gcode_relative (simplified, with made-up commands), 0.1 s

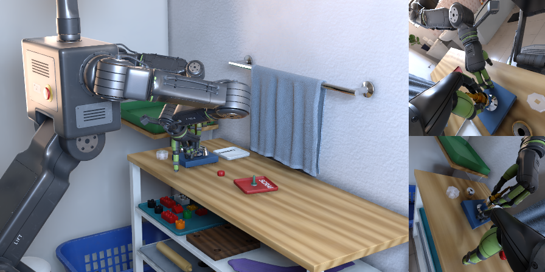R 399 10 33, 8 5 -100, 84 54 9, 93, tips 15 -7 124, 24 101 125, 7 101 126, -10 40 66, -22 39 60. L 489 66 103, 1 0 -100, 48 88 1, 20, tips 16 -28 124, 25 -63 126, 6 -63 125, -10 -43 56, -22 -42 50. Base. Camera -691 -1605 681, 57 78 -28, 81 -59 0

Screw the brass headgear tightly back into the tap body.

T1 G91 G1 X0.4 Y-0.3 Z-0.2 A0.0 B0.0 C0.0 S77.6
T2 G91 G1 X0.0 Y0.0 Z0.0 A-0.1 B0.2 C-12.3 S4.5
